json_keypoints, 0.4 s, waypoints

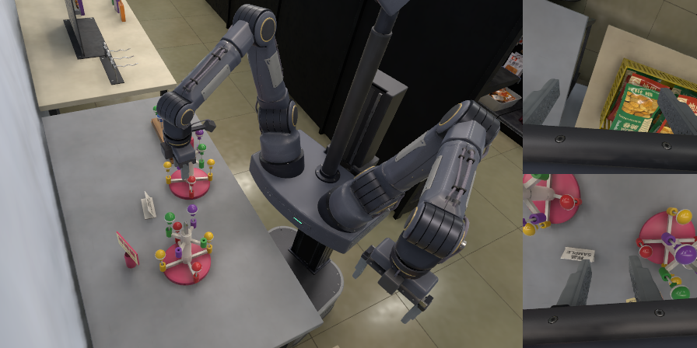R 442 -203 277, -8 -4 -100, 20 98 -6, 41. L 380 403 394, 0 0 -100, 0 100 0, 110. Base. Camera 857 428 1068, -54 -44 -72, -73 67 13
{"right": {"points": [451.2, -197.4, 396.8, 435.8, -232.7, 279.1, 448.0, -172.7, 275.5]}, "left": {"points": [379.9, 402.7, 513.9, 379.6, 467.7, 393.9, 379.6, 337.7, 393.9]}, "base": [0.0, 0.0, 0.000]}

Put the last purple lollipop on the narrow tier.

{"right": {"points": [396.1, -343.2, 385.7, 389.4, -378.6, 267.3, 390.5, -317.4, 264.7]}, "left": {"points": [379.8, 402.2, 514.0, 379.7, 467.3, 394.1, 379.7, 337.3, 394.0]}, "base": [-0.1, 0.2, 0.000]}
